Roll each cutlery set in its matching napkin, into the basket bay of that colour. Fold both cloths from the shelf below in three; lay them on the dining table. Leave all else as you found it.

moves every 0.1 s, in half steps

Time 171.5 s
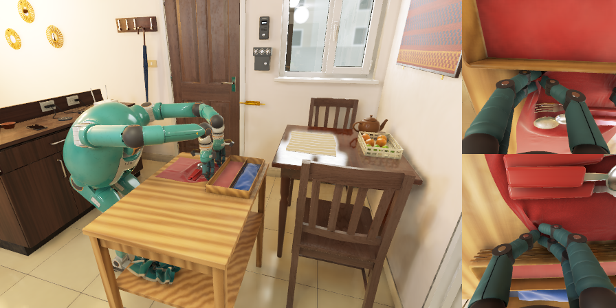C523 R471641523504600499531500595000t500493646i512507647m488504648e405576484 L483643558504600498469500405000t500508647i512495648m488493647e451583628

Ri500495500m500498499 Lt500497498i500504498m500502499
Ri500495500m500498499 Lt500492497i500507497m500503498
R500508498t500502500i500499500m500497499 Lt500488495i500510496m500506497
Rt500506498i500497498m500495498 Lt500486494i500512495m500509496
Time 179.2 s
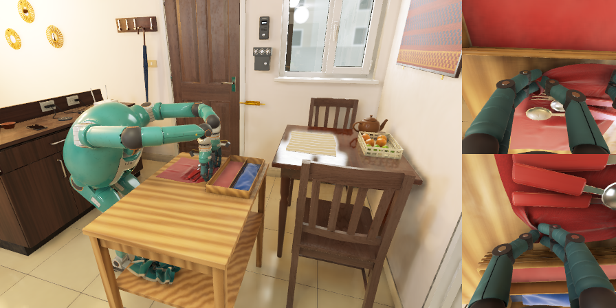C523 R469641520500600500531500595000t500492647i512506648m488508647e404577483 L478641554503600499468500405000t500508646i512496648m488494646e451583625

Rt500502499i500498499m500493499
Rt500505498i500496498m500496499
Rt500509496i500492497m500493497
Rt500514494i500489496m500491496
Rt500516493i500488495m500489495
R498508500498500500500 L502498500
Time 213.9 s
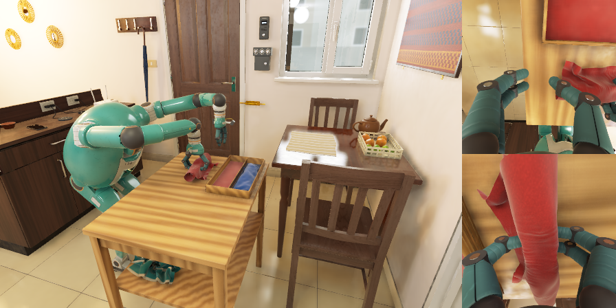C523 R454638537500600499404500529036t500471630i512527631m488521629e404576482 L484620582500600500469500405032t500525645i512476647m488476646e449573647

R500486500
hold
hold
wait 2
R500496500
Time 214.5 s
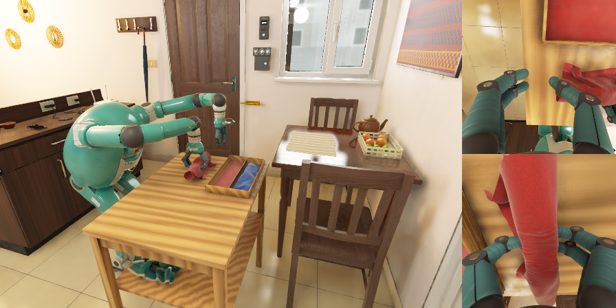C523 R454637537500600499404500529036t500471630i512527631m488521629e403576482 L484620582500600500469500405032t500525645i512476647m488476646e449573647

R500494500
R502488498502500502500
R502484498
R500480498502502502500
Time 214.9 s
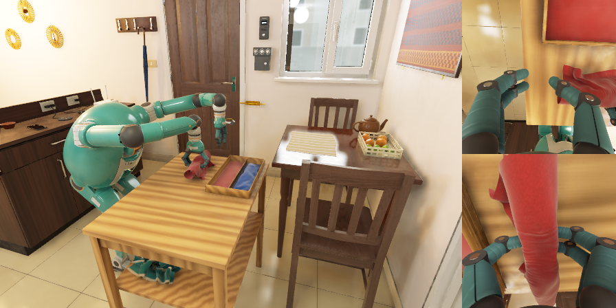C523 R455635537499600500404499529036t500471630i512527631m488522629e403575482 L484620582500600500469500405032t500525645i512476647m488476646e449573647

R500476496
R502478496500500502500
R502482498500500504500
R500488498
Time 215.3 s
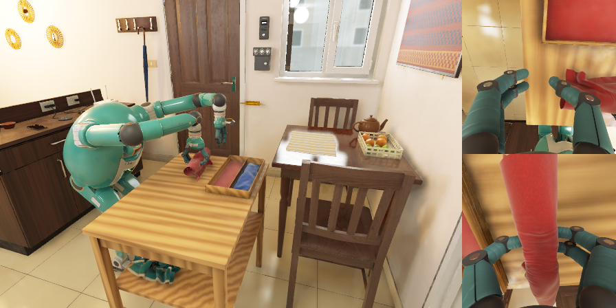C523 R455630536497600501405497530036t500471630i512527631m488522629e403573482 L484620582500600500469500405032t500525645i512476647m488476646e449573647

R500492498
hold
R500498500
hold
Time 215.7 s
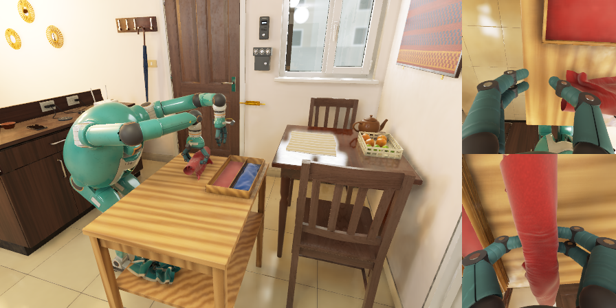C523 R455629536497600501405497530036t500471630i512527631m488522629e403573482 L484620582500600500469500405032t500525645i512476647m488476646e449573647

hold
hold
hold
hold
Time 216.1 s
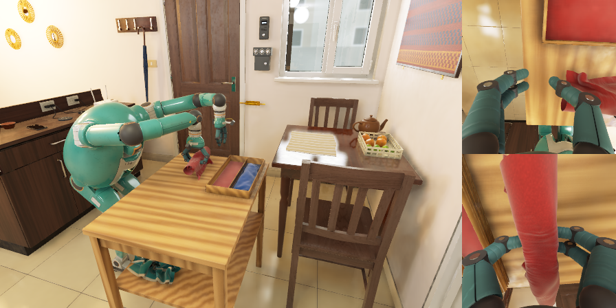C523 R455629536497600501405497530036t500471630i512527631m488522629e403573482 L484620582500600500469500405032t500525645i512476647m488476646e449573647

B502500500
B504500500
B506500500
B507500500
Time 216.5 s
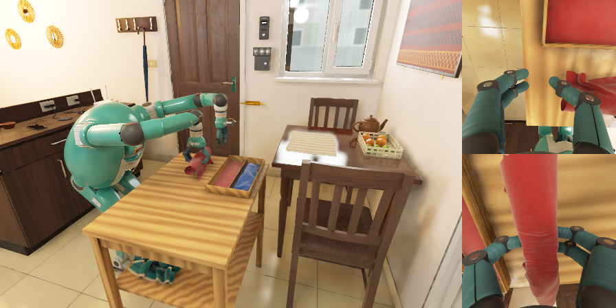C523 R457629535497600501405497530036t500471630i512527631m488522629e404573482 L486620581500600500469500405032t500525645i512476647m488476646e451573646

B508499500
B508499500
B509500500
B510500500
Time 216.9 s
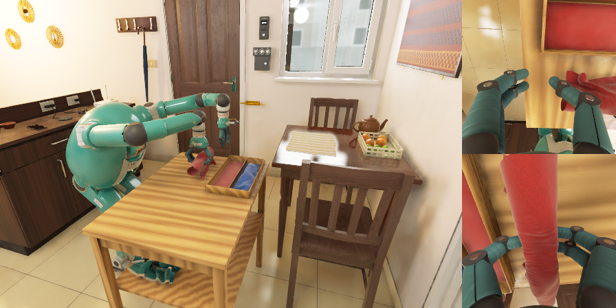C523 R459629534497600501405497530036t500471630i512527631m488522629e408573481 L489620580500600500469500405032t500525645i512476647m488476646e454573645

B510500500
B510500500
B510499500
B509499500
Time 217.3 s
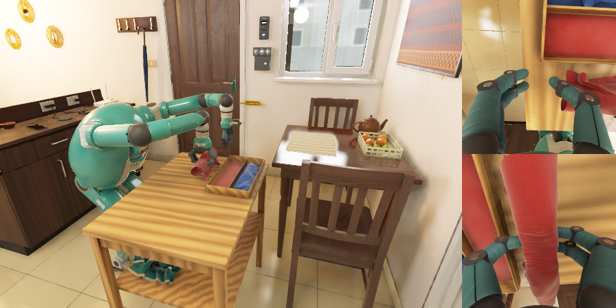C523 R464629532497600501405497530036t500471630i512527631m488522629e412573479 L493620578500600500469500405032t500525645i512476647m488476646e458573644

B508500500
B507500500
B505500500
B504500500
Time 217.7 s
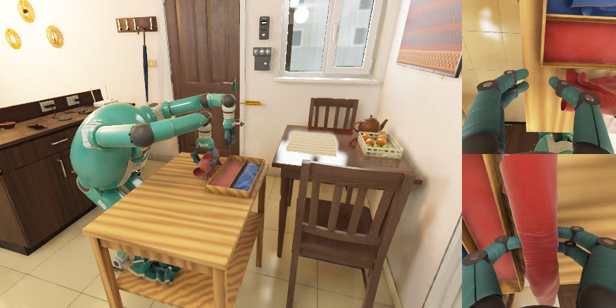C523 R467629531497600501405497530036t500471630i512527631m488522629e415573478 L496620577500600500469500405032t500525645i512476647m488476646e461573643

B503500500
hold
B501500500
B503500500
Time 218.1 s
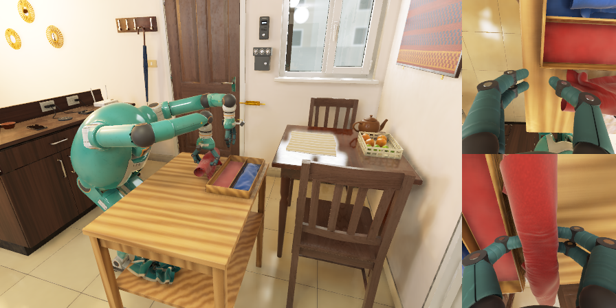C523 R468629531497600501405497530036t500471630i512527631m488522629e416573478 L497620577500600500469500405032t500525645i512476647m488476646e462573642

B506499500
B508499500
B509500500
B508500500
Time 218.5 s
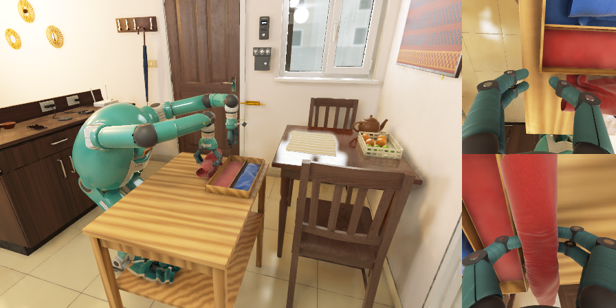C523 R471629530497600501405497530036t500471630i512527631m488522629e419573477 L500620576500600500469500405032t500525645i512476647m488476646e465573641

B507500500
hold
hold
hold
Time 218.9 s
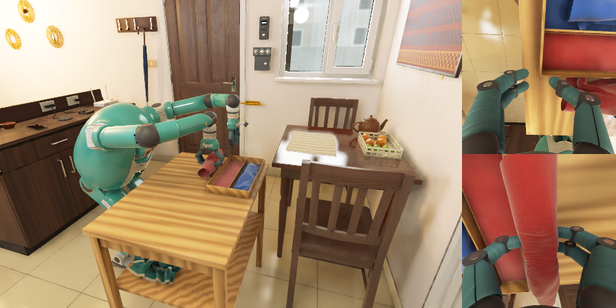C523 R472629529497600501405497530036t500471630i512527631m488522629e421573476 L501620575500600500469500405032t500525645i512476647m488476646e467573640

hold
hold
hold
hold
R502500500 L498500502
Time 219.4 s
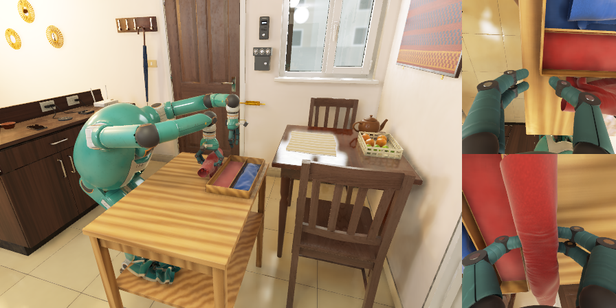C523 R472629529497600501405497530036t500471630i512527631m488522629e421573476 L501620575500600500469500405032t500525645i512476647m488476646e467573640

R504502498 L496500506
R506504498500502502500 L495498512
R510506497 L493498519
R512506495500502502500 L490500523
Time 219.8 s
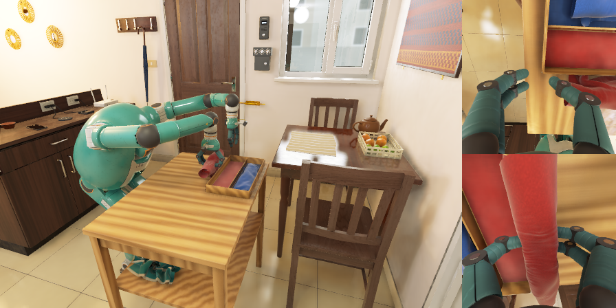C523 R474630529496600501405496531036t500471630i512527631m488522629e421574477 L500620578500600500469500405032t500525645i512476647m488476646e466572643

R513506493500502502500 L488498525
R516506495500502504500 L488498525
R518506495 L488498525
R518506495502502502500 L490498525
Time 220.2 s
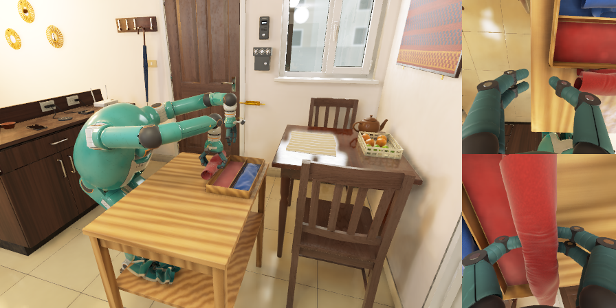C523 R477631528494600502406493532036t500471630i512527631m488522629e423575479 L498620583500600500469500405032t500525645i512476647m488476646e465572650

R516504495 L488498525
R516502495500500502500 L488498525
R518502495500500502500m500496499 L490498525
R518502495500502502500 L490498527
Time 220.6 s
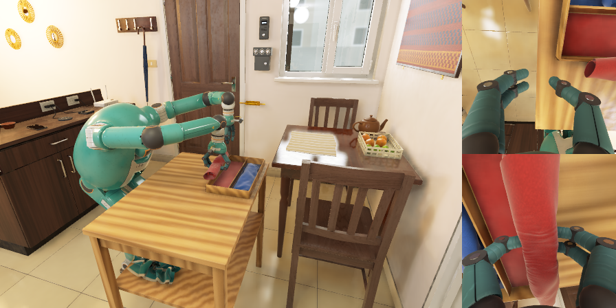C523 R481632526492600503406492533036t500471630i512527631m488521629e424576482 L495619589501600500469500405032t500525645i512476647m488476646e463572655

R518502495500502502500 L488498527
R518502495 L488498525
R516502495500500502500 L488498525
R515502493 L488498525
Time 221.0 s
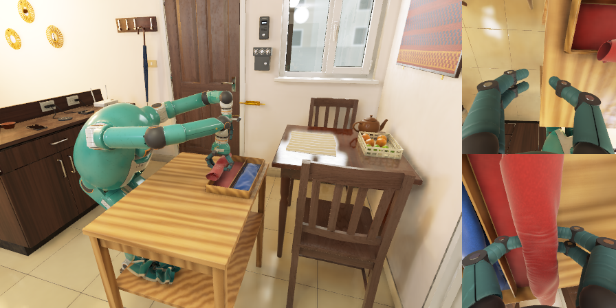C523 R484633525490599503406490534036t500471630i512527631m488521630e426577485 L492619595500600500469500405032t500525645i512476647m488476646e460572661

R517502493500500502500 L490498525
R518504495 L490498525
R518502495 L488498525
R516502495500500500500 L490498523
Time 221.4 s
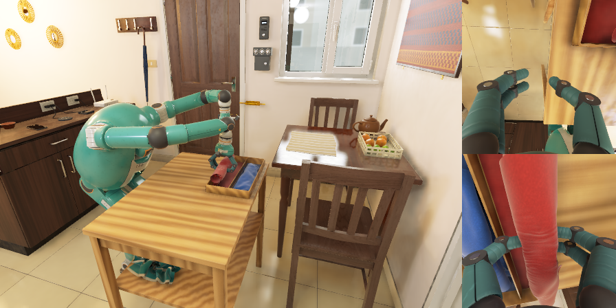C523 R488634524489599503407489534036t500471630i512527631m488521630e427579489 L490618600500600500469500405032t500525645i512476647m488476646e457571667

R512502497 L492498521
R510502497 L493500515
R506500498500500500500 L497500508
hold
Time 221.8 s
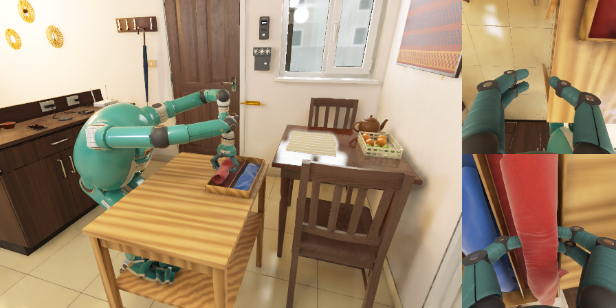C523 R490634523489599503407488534036t500471630i512527631m488521630e428579491 L489618604500600500469500405032t500525645i512476647m488476646e455571670

hold
hold
R500500500
R502502500500500502500
R502504500
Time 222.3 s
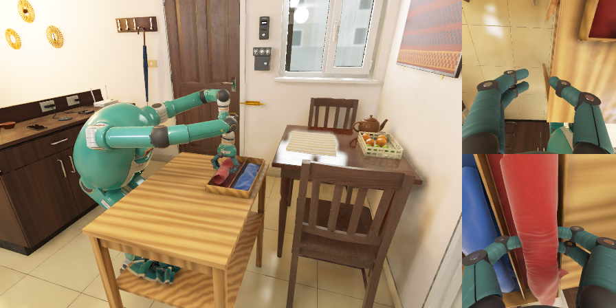C523 R491634523488599504407488534036t500471630i512527631m488521630e429579492 L489618604500600500469500405032t500525645i512476647m488476646e455571670

R502508500
R502510500502500502500
R502510500
R502508500500500502500
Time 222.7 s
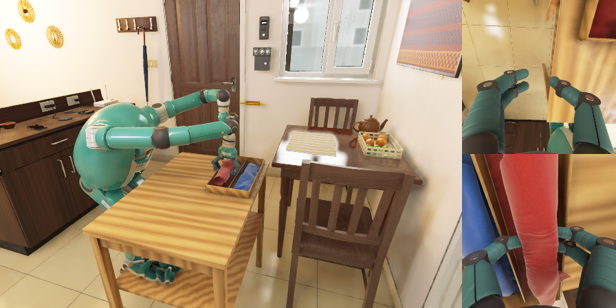C523 R491636523487599505407486533036t500471630i512527631m488521630e429581493 L489618604500600500469500405032t500525645i512476647m488476646e455571670

R500506500
R500504500
hold
hold
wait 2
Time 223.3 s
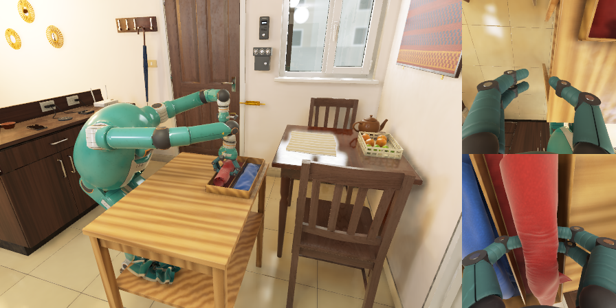C523 R491637523486599504407486533036t500471630i512527631m488521630e429581493 L489618604500600500469500405032t500525645i512476647m488476646e455571670

R502500500500500498500
R504500498500500496500
R506502498498500494500
R508502497497500492500
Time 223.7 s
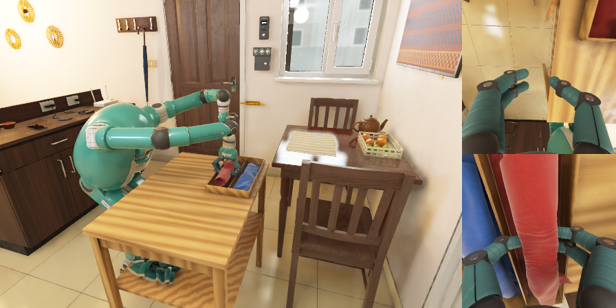C523 R492638523490599503406489534036t500471630i512527631m488521630e429581492 L489618604500600500469500405032t500525645i512476647m488476646e455571670

hold
R502500500500500498500i500490497
R502500500
hold
hold
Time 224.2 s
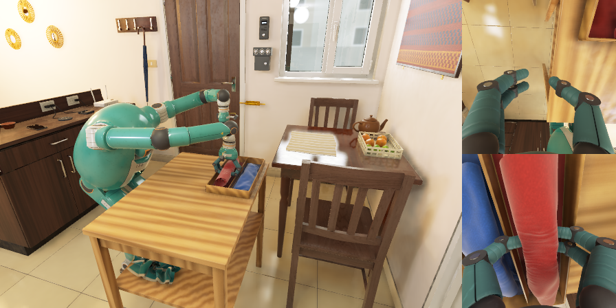C523 R493638522492600503406491534036t500471630i512527631m488521630e429581492 L489618604500600500469500405032t500525645i512476647m488476646e455571670

hold
Rt500507499i500492499m500498500
Rt500501506i500500505m500506506
Rt500491510i500508509m500512509
Rt500488510i500512510m500515510
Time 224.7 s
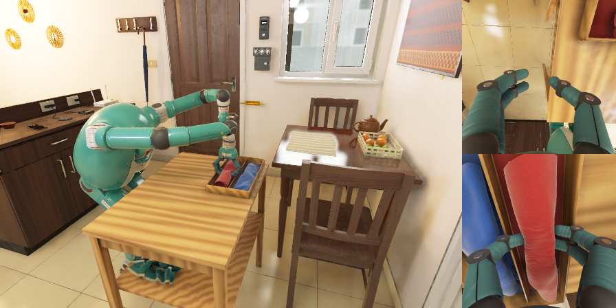C523 R493637523492600503406491534043t500469636i512530637m488529637e429581491 L488618604500600500469500405032t500525645i512476647m488476646e455571670

Rt500487506i500513507m500513506
Rt500487503i500514505m500510504
Rt500486501i500515503m500509503
Rt500489499i500516503m500509503
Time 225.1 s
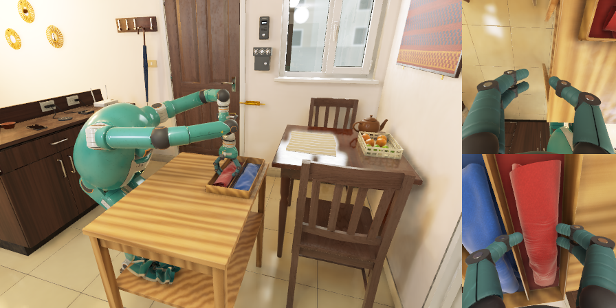C523 R493636522492600503406492534053t500465640i512534643m488536642e429580492 L488618604500600500469500405032t500525645i512476647m488476646e455571670

Rt500491497i500516502m500510502
Ri500517501m500510502
R496510502t500491499i500517500m500510501
R496508502t500490502i500517500
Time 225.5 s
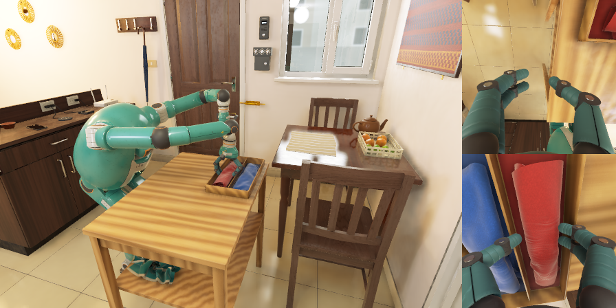C523 R493636522491600503406491534057t500465635i512538644m488539643e429581492 L489618604500600500469500405032t500525645i512476647m488476646e455571670

R496506500t500488503
R496504500t500487504i500516499m500509500e498490496
R498502500t500487504i500516499e498492498
R498502500t500487504i500516498
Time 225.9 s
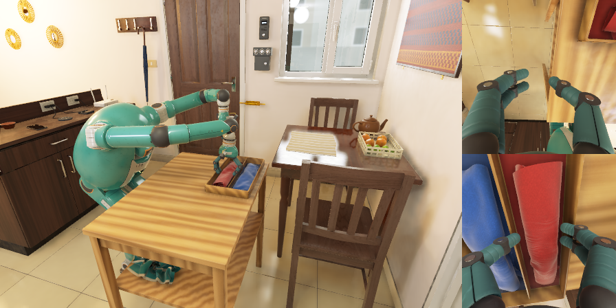C523 R493635522492600503406492534062t500462638i512541644m488542643e429579492 L488618604500600500469500405032t500525645i512476647m488476646e455571670

R498502500
R498502500t500488504
R498502500m500505500
R498500500
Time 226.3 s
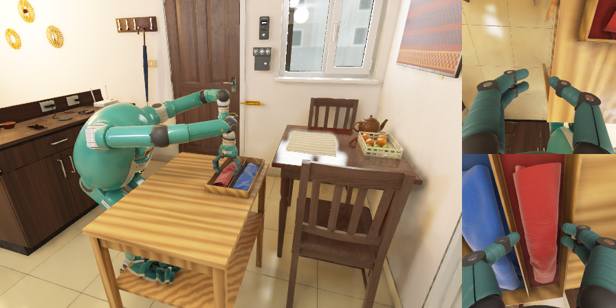C523 R493634523492600503406491534066t500460641i512544642m488544643e429579492 L488618604500600500469500405032t500525645i512476647m488476646e455571670

R498500500t500488502i500511500m500504500
R500500500i500509500m500502499
Ri500507500
R500502500i500505500m500498499
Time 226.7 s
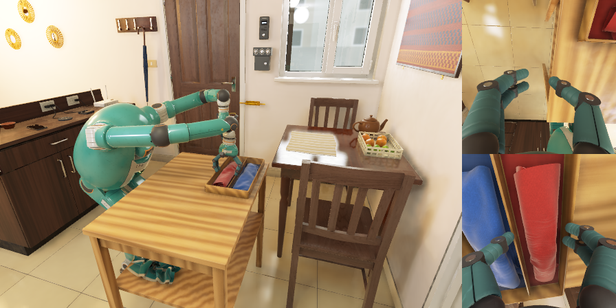C523 R493633522492600503406491534080t500450642i512548642m488546642e429578492 L489618604500600500469500405032t500525645i512476647m488476646e455571670

R498502500t500504499i500502500m500496500
Rt500507499i500501500m500496500
Rt500508499i500499501
Ri500498501m500498500
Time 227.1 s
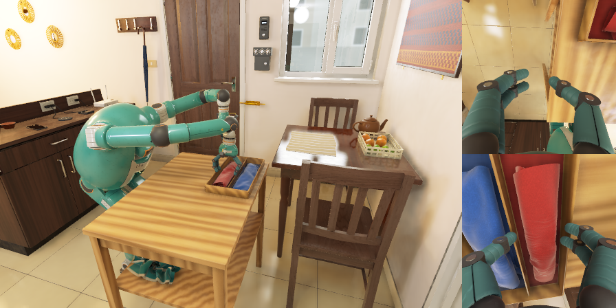C523 R493633523492600503406491534072t500456642i512547642m488542642e429578492 L489618604500600500469500405032t500525645i512476647m488476646e455571670

Ri500497501
R500496500i500497500
R498488500500502498500i500496500
R498472498498506498500i500496500
R494454494498510496500i500497500
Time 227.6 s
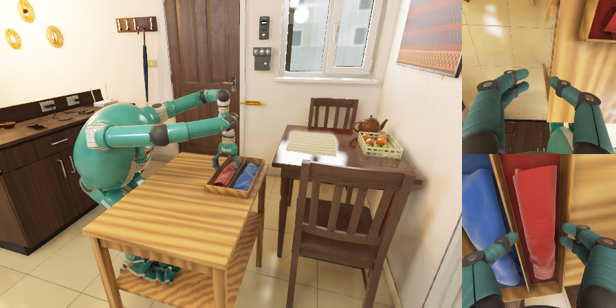C523 R493632523492600503407492535067t500458641i512543643m488541642e428577492 L489618604500600500469500405032t500525645i512476647m488476646e455571670

R487452491498516496500
R477462486498524496500
R470474480498528496500
R466482477498530496500
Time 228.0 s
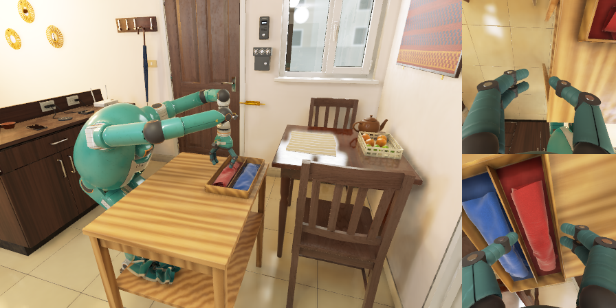C523 R489623520496600502412496548066t500458641i512541643m488541642e424572484 L489618604500600500469500405032t500525645i512476647m488476646e455571670

R462486473498532498500e468478450
R460490471498532498500e466480451
R459490469498530498500
R459494467498530498500
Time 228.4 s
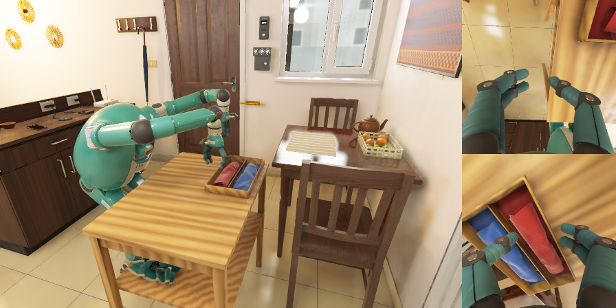C523 R480619513499600500428499570066t500458641i512541643m488541642e417568472 L489618604500600500469500405032t500525645i512476647m488476646e455571670

R457496467500532500500
R455496467500532500500
R455496465500530500500
R455496465500530500500
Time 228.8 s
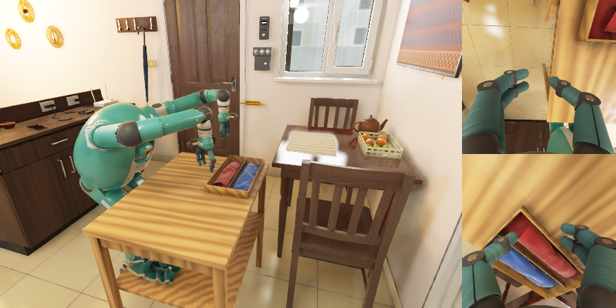C523 R470618505500600500447500585066t500458641i512541643m488541642e408567462 L489618604500600500469500405032t500525645i512476647m488476646e455571670

R455498465500530500500
R453498466500530500500
R455498467500530502500e457490469
R462500471500526502500e462490475
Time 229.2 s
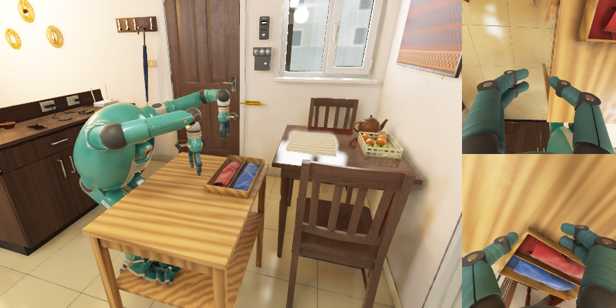C523 R460618497500600500468500595066t500458641i512541643m488541642e399566454 L489618604500600500469500405032t500525645i512476647m488476646e455571670

R470500478500520500500
R481500485500514500500
R489500491
R498500496500502502500
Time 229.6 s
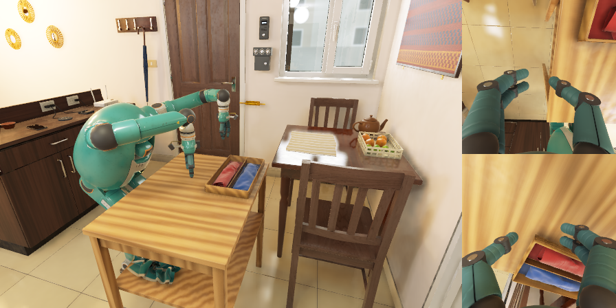C523 R455618494501600500479500598066t500458641i512541643m488541642e393565451 L489618604500600500469500405032t500525645i512476647m488476646e455571670

R500500500
hold
R500500500
B498499500
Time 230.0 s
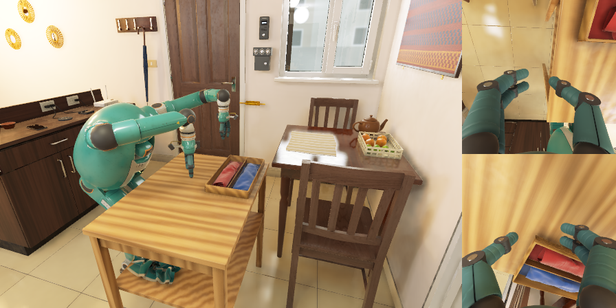C523 R455618494500600500479500598066t500458641i512541643m488541642e394565451 L488618604500600500469500405032t500525645i512476647m488476646e455571670

B491495500
B481490500
L494496498500500500500 B471485500
B462480501
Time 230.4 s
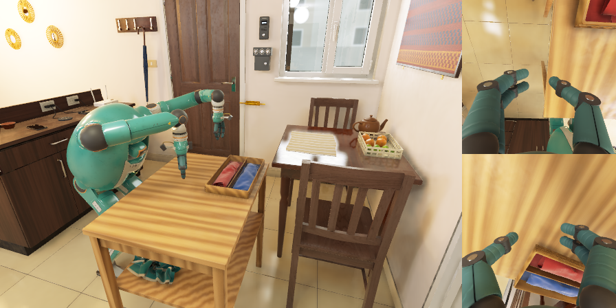C523 R445618492500600500479500598066t500458641i512541643m488541642e385565449 L478618602500600500469500405032t500525645i512476647m488476646e447571668

B455476501
B450474501
B446472500
B443470500
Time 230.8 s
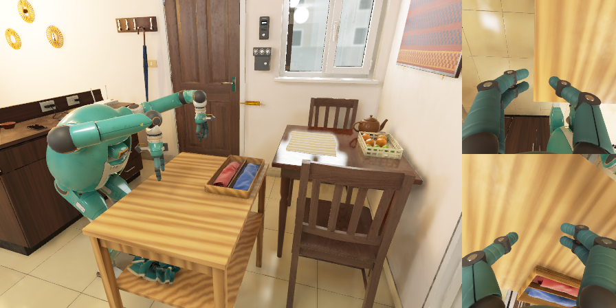C523 R419618488500600500479500598066t500458641i512541643m488541642e362565445 L452618598500600500469500405032t500525645i512476647m488476646e422571664

B442470501
B443470501
B447472501
B451474501
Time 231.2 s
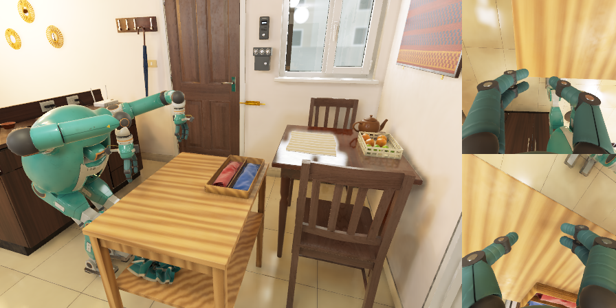C523 R392618483500600500479500598066t500458641i512541643m488541642e334565441 L424618593500600500469500405032t500525645i512476647m488476646e394571660

B457478500
B465482500
B473486500
B483491500
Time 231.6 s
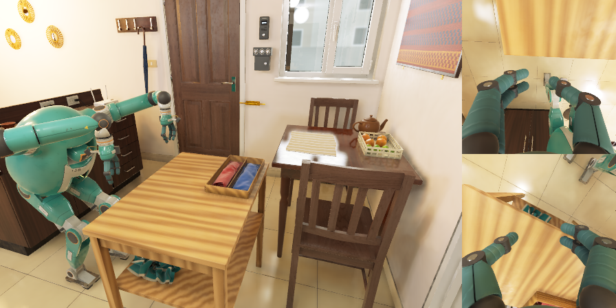C523 R375618481500600500479500598066t500458641i512541643m488541642e316565438 L408618591500600500469500405032t500525645i512476647m488476646e376571657

B492496500
hold
hold
hold
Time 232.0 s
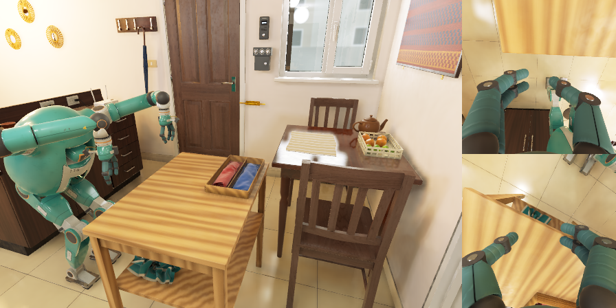C523 R375618481500600500479500598066t500458641i512541643m488541642e314565437 L408618591500600500469500405032t500525645i512476647m488476646e374571656

hold
hold
Rt500496502i500503501m500503502
Rt500487505i500512504m500511504
Rt500479506i500522505m500521505
